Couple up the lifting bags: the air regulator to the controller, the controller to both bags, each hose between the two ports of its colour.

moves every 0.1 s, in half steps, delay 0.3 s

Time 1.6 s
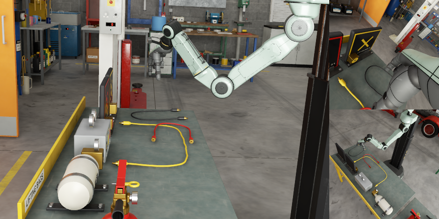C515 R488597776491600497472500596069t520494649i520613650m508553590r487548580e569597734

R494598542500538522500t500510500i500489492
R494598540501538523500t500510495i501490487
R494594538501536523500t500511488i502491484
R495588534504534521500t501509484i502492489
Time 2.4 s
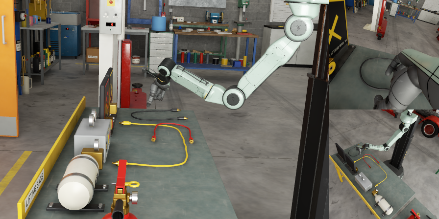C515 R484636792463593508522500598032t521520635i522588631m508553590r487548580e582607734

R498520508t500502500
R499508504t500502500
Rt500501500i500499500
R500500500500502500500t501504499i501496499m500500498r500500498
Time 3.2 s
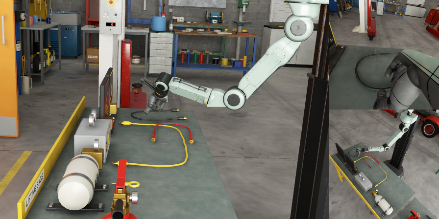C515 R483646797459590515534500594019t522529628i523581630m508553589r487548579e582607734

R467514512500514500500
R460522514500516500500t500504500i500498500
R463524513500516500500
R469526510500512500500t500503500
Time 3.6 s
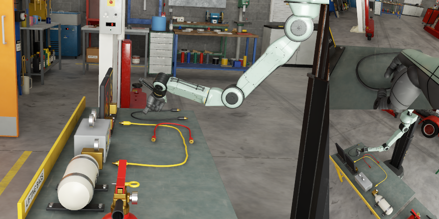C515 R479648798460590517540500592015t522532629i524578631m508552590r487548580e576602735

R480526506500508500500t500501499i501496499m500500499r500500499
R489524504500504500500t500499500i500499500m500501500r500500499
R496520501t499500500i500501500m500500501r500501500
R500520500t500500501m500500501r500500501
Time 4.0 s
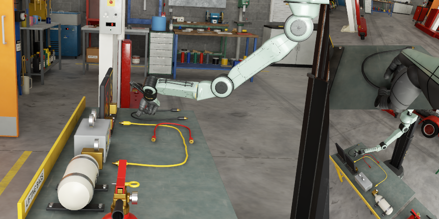C515 R472653801462590521548500588011t523535629i523577630m508552590r487548580e564591738

R500516500
R500506500
hold
hold
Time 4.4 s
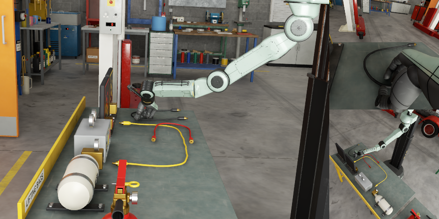C515 R471658801462590522549500587010t522535628i524577630m508552590r487549580e562588738

Rt499501500i500499500
Rt499504500i500495500
hold
Ri500495500
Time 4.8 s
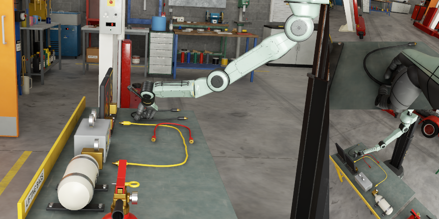C515 R471658801461590521549500587010t523536628i524577630m508552590r487548580e562588738

Ri501495500
Rt500501501i501495500
Rt500502501i501495500
Rt499503500i500495500
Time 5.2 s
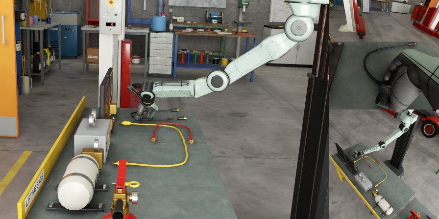C515 R471658801462590521549500587003t523539628i524571630m508552590r487548580e562588738

Rt499504500i500495500
Rt499504500i500495500
Rt500504501i501495500
Ri501495499
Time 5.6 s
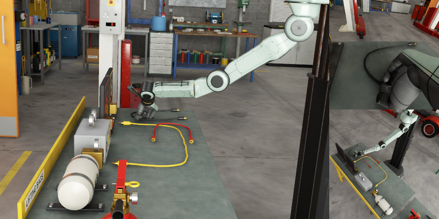C515 R471658801461590521549500587000t523542628i525565631m508552590r487548580e562588738

Rt500502499i501497498r500500499
Rt501509495i502491494m500500497r500500497
Rt501516492i503485490m500499496r500500496
Rt502518490i503483488m500500496r500500496
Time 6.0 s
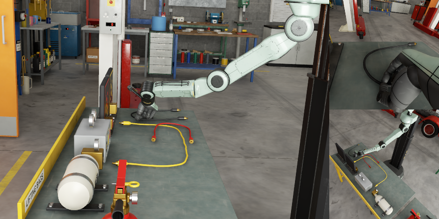C515 R471658801461590522549500587000t523543629i525563632m508552590r487548580e562588738

R500502500m500500496r500500496
R502486500m500500496r500500497
R502464498t502518491m500500496r500500497
R505444495500498500500t501515493i503486491m500500496r500501497
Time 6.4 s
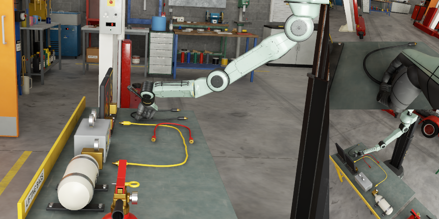C515 R471658801462590521549500587000t523544628i525563631m508552585r487549575e562588738

R508436489500494500500t501511495i503489493m500500496r500501497
R509432487502490502500t501514493i503486491m500500496r500501497
R509432484503490505500t502516492i504485490r500501497
R512432480503490505500t502517490i504483488m500501498
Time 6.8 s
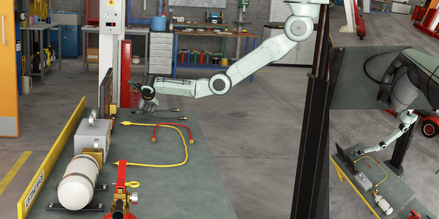C515 R472647800461590521547500588000t523544629i525563632m508552580r487549571e566593737

R515430478505486507500t502518490i504482488r500502498
R517430477506482511500m500501499
R519430475508478512500m500501499
R520426473510472512500i504482487
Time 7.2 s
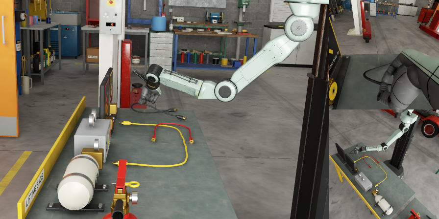C515 R475631796456588519539500592000t523544629i525563632m508553576r486551568e573601734

R520424471510466512500
R522420462511460508500
R525414448509454506500
R524416431507450504500
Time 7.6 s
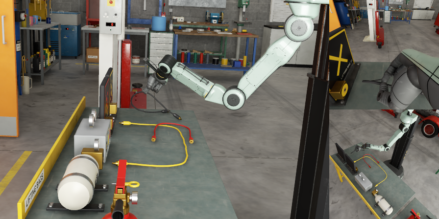C515 R478615790444582514519496598000t523544629i525563632m508554576r486552567e583609732

R523424419508450500500
R519438406507450497500
R517450397507448497500
R516464393504448499500
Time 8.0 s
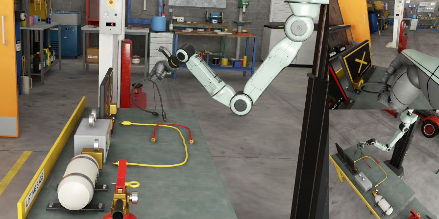C515 R484597775440580499483489598000t523544629i525563632m508554576r486552567e590613730

R513474388504448499500
R511482388505450497500
R509488386505450497500
R507494383504448499500
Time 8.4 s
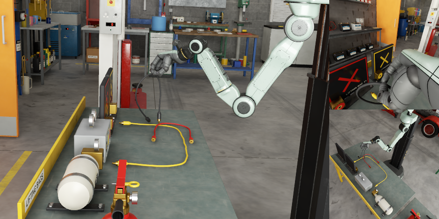C515 R488588751445581481448484584000t523544629i525563632m508554576r486552567e592615727

R506498383502448498500
R506500383502448498500
R506500383504448499500
R506500381504448499500
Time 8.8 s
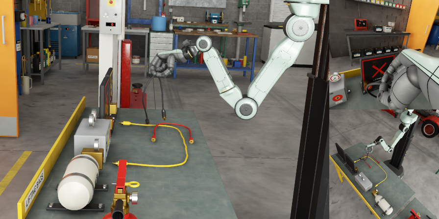C515 R491586725456583466420482558000t523544629i525563632m508554576r486552567e593615724

R506500381502448498500
R504500382502448500500
R504500380504448501500
R506500381504448499500
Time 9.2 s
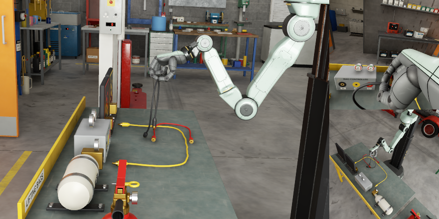C515 R493586698472585456405480522000t523544629i525563632m508554576r486552567e591614719

R504500378504448499500
R504500378504450501500
R504500378504450501500
R504500378502450500500
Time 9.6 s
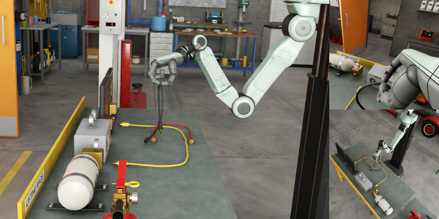C515 R495586672490587452404479483000t523544629i525563632m508554576r486552567e584610713

R506500379504450501500
R507500377504450503500
R507500377504450503500
R511506378504452503500
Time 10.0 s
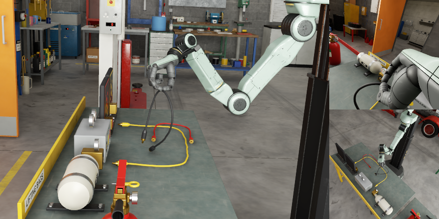C515 R498586646506589455417480448000t523544629i525563632m508554576r486552567e576604704

R515514378504456503500
R522526384502466500500
R530540392498482500500
R540560412496492499500
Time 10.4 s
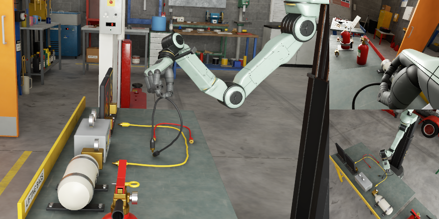C515 R501588620519591464442480421000t523544629i525563632m508554576r486552567e569594692

R551582439498496498500
R553596470501498496500
R553604501506496493500t502517491i504484489
R551604521508496489500t501515492i503485490
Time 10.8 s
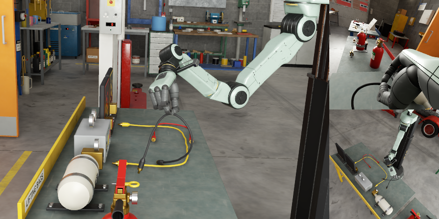C515 R510600601524591466451481415000t523544629i525563632m508554576r486552567e574596684

R548600534511496486500t501511495i503489493m500500499r500500499
R547598542513496486500t500509496i502491494
R544598544513496488500t500510495i502490493
R544598544510494490500i502490494m500500501r500500501
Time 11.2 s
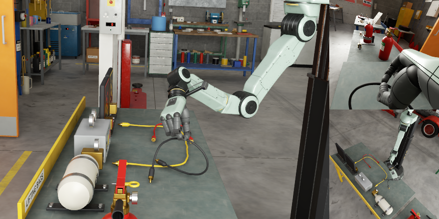C515 R523626606533591473452491412000t523544629i525563632m508554575r486552567e585606688

R543592541507494493500
R536580534505496497500
R527564526502496498500
R519550518
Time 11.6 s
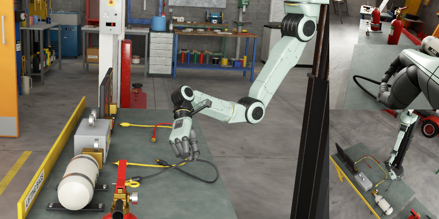C515 R531644614539590480455499411000t523544629i525563632m508554575r486552567e593613694

R510540510
R505526505
R502510502
Ri502490493
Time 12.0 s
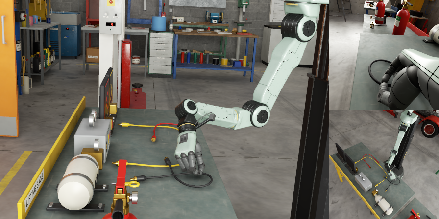C515 R536657619540590481457500410000t523544629i525563632m508554576r486552567e599616697

Rt501512494i503488492
Rt501514493i503486491
R500490500t502516491i504484489
R498466500t502518490i504483488
R491434492t502517491
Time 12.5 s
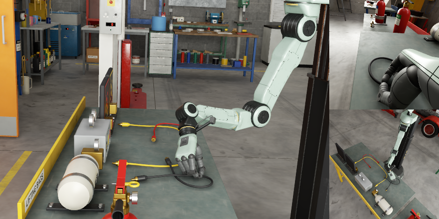C515 R536657619539590481457500410000t523544629i525563632m508554576r486552567e599616698

R483410482498498502500t501514492i503486490
R477402475498498502500t502516491i504484489
R470400469495500503500t502518490i504483488
R464402466493500507500t501514493i503486491m500500499
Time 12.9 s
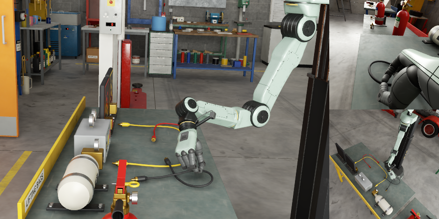C515 R535647618539590481457500410000t523544629i525563632m508554576r486552567e596614696

R461406463490500510500t501512494i503488492r500500499
R459408461489500512500t500509496i502490494
R457410459487500512500
R456410456487500512500m500500501
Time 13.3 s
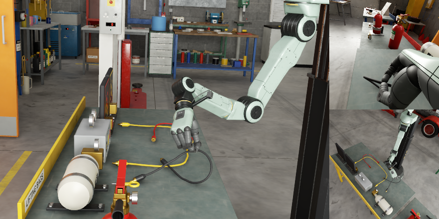C515 R528626611535591477457494410000t523544629i525563632m508554575r486552567e586607690

R456412456487500512500r500500501
R455412458487500512500
R455412458487500512500t500510495i502490493
R456412456489502512500t501512494i503488492
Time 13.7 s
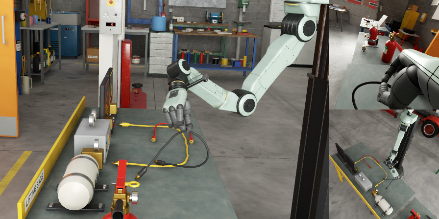C515 R518606601527591469459482411000t523544629i525563632m508554575r486552566e577598684

R454412456492502511500t501514493i503486491
R454412456493500507500t501515491i503485489
R454410456495500505500t502517490i504483488
R457414459t502519489i504482486
